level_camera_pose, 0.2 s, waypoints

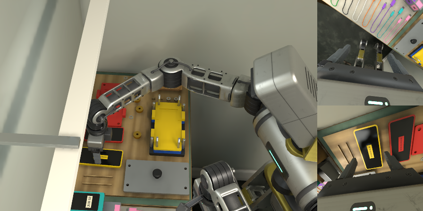R -154 1211 819, 0 100 0, 7 -1 100, 80. L 164 1028 487, 0 100 0, -31 0 95, 110. Base. Camera 2103, 3 76 65, 100 -4 0
R462803455500600500507499600080 L541757372500600500469500595110 B500500500

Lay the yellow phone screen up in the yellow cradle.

R462805455
